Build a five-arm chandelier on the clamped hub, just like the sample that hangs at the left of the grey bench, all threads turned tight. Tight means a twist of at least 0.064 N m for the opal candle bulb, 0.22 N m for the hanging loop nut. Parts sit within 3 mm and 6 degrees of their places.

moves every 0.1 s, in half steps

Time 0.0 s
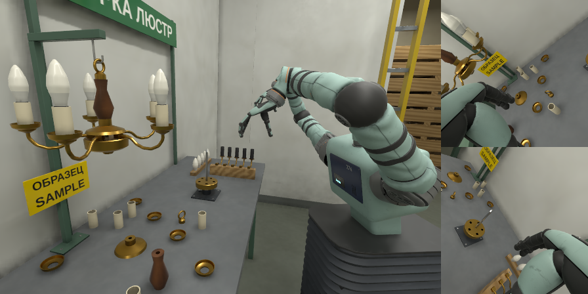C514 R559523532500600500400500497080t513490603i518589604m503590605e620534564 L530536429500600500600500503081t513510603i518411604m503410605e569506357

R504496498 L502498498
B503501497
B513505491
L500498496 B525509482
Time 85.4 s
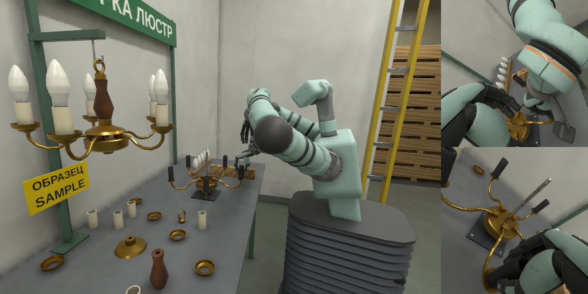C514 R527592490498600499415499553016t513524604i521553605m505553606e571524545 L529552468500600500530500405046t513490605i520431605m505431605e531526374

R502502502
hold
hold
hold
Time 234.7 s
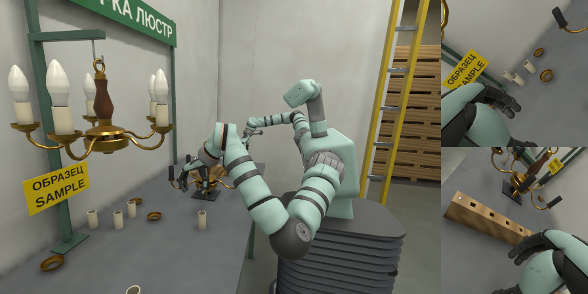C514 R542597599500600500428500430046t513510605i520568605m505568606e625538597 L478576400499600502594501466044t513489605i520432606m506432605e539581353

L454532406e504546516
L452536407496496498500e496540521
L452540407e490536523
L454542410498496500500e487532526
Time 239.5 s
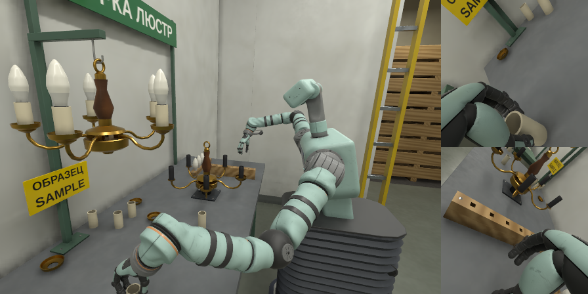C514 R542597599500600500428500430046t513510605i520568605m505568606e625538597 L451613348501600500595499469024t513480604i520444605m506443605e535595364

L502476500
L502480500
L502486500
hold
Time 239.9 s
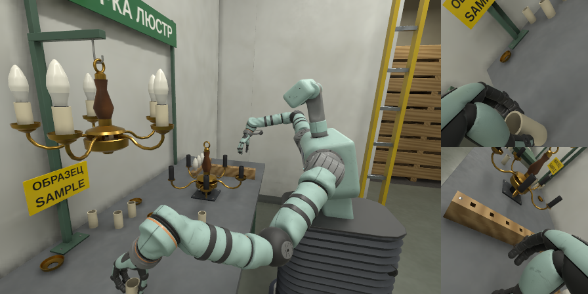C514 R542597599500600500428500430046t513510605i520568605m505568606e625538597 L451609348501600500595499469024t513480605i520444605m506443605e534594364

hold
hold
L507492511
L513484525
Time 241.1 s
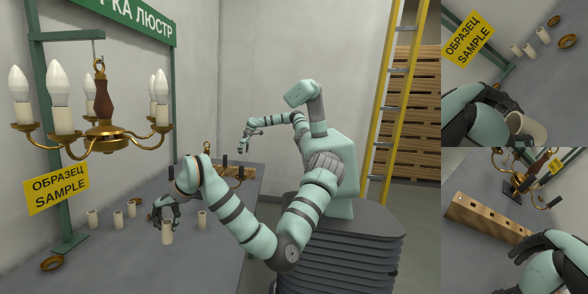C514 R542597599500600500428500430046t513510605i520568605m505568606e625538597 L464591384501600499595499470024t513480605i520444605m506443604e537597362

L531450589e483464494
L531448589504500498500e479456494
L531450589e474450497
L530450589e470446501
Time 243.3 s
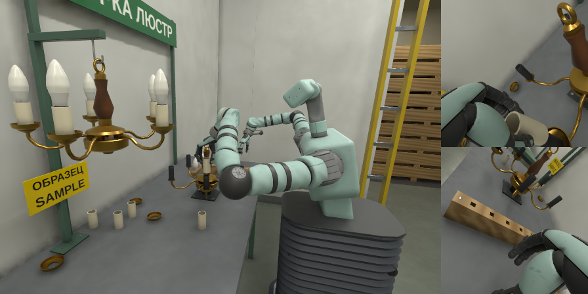C514 R542597600500600500428500430046t513510605i520568605m505568606e626538597 L487570459503600502595497470023t513479604i520444605m505443606e511561386

L502498496
L501498494
hold
hold
hold
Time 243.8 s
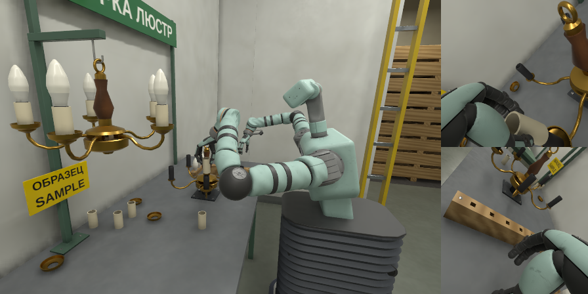C514 R542597600500600500428500430046t513510605i520568605m505568606e626538597 L487570459503600502595497470023t513479604i520444605m505443606e511562386

L502500498494500505500
L502504498489500509500
L502510498m500505498
L504516498
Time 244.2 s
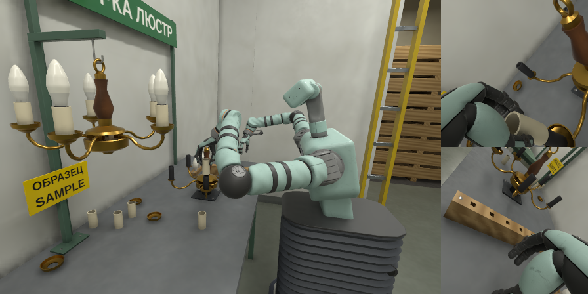C514 R542597600500600500428500430046t513510605i520568605m505568606e626538597 L486571459499600497595500470023t513479604i520444605m505443606e510561386

L502518498500500500500
L502520498
L502538498
L502556498e506556501
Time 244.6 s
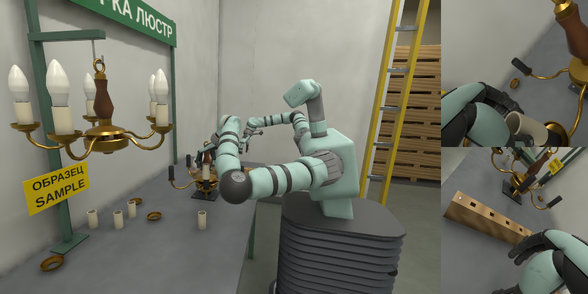C514 R542597600500600500428500430046t513510605i520568605m505568606e626538597 L487578459499600496595500470023t513479604i520444605m505443605e511566385

L502554498e508558503
L502544498e508548501
L504528498e506530499
L502512498e502516502
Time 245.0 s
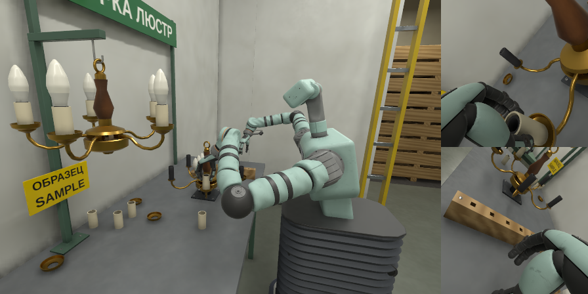C514 R542597600500600500428500430046t513510605i520568605m505568606e625538597 L487588459499600497595500470023t513479604i520444605m505443605e513575385

Le500506504
hold
hold
Lt500494499i500503500m500502500
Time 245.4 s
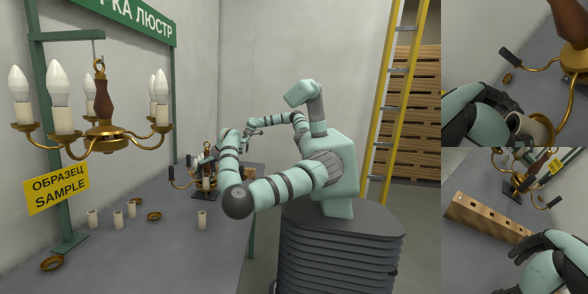C514 R542597600500600500428500430046t513510605i520568605m505568606e625538597 L487589459499600497595500470023t513479604i520444605m505443605e513576385

Lt500501500i500501500m500501500
Li500499500m500499500
Lt500501500i500498500m500498500
Lt500501500i500497500m500497500
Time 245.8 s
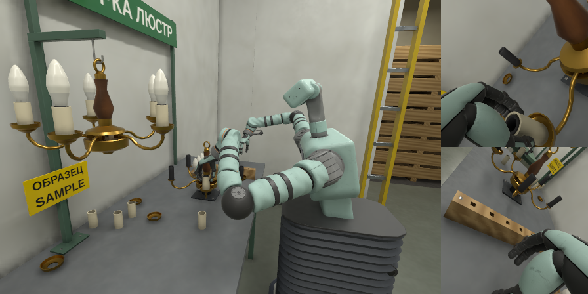C514 R542597600500600500428500430046t513510605i520568605m505568606e625538597 L487589459499600496595500470027t513481605i520442606m505441606e513576385

Lt500503500i500497500m500497500
Lt500507500i500493500m500492500
hold
Li500495500
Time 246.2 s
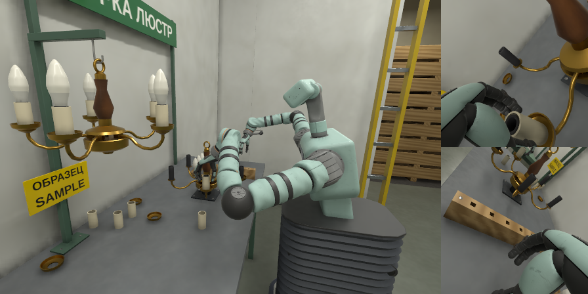C514 R542597600500600500428500430046t513510605i520568605m505568606e625538597 L486589459499600496595500470040t512487605i520435606m505434606e513576385

hold
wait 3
Lm501500500
L502490498
L502478498
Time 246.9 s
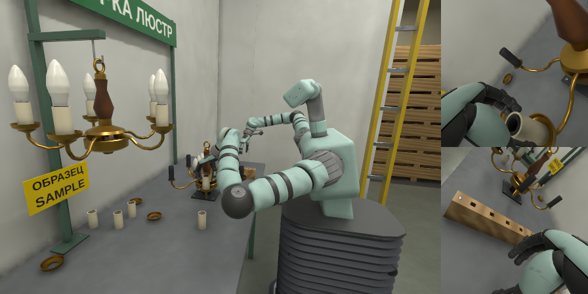C514 R542597600500600500428500430046t513510605i520568605m505568606e625538597 L487587459499600497595500470042t512488605i520434606m506433606e513575385

L502466496t500501500i500499500m500499500
L501456494
L496464484
L486486463e510510481
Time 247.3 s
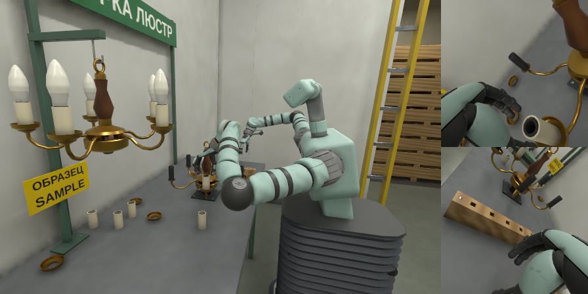C514 R542597600500600500428500430046t513510605i520568605m505568606e626538597 L486580457499600497595500470044t512489605i520433606m506432606e512569384

L480512442502500500500e524540461
L480534426e539558448
L490552421502500500500e550568442
L502566425502500500500e558570444
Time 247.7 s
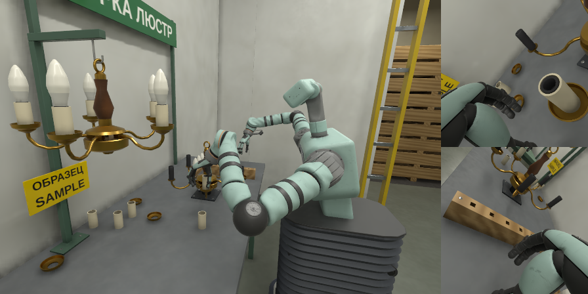C514 R542597599500600500428500430046t513510605i520568605m505568606e626538597 L482590441500600499595500469044t512489605i520433606m505432606e520580373

L510568439502498500500e559566454
L512560457502498500500e551558469
L511548471e538546482
L506532483
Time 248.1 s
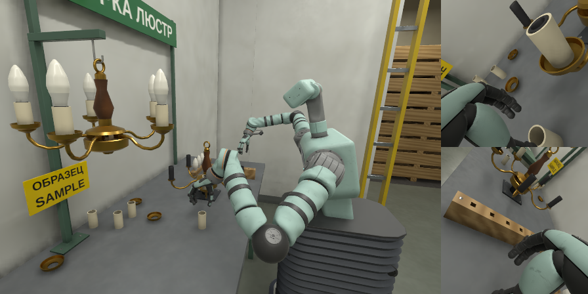C514 R542597599500600500428500430046t513510605i520568605m505568606e625538597 L484602432500600500595500470044t512489605i520433606m505432606e532593365

L503516492
L502504496500500500500
hold
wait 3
L502498500
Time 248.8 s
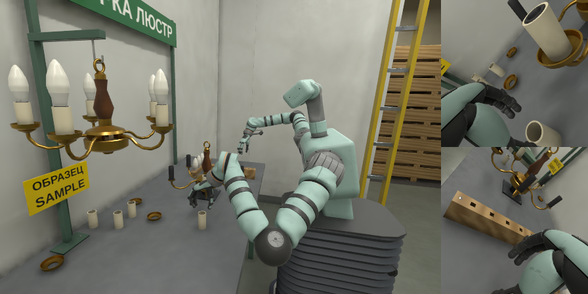C514 R542597599500600500428500430046t513510605i520568605m505568606e625538597 L484604432500600500595500470044t512489605i520433606m505432606e533594364

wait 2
L502496500
hold
L502500498
L502512498
L502524498
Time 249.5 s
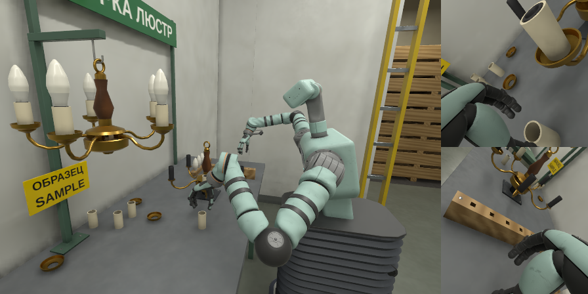C514 R542597599500600500428500430046t513510605i520568605m505568606e625538597 L484605432500600500595500470044t512489605i520433606m505432606e534595364

L502536498
L502544498
L502536500e519532510
L502520500e513522509
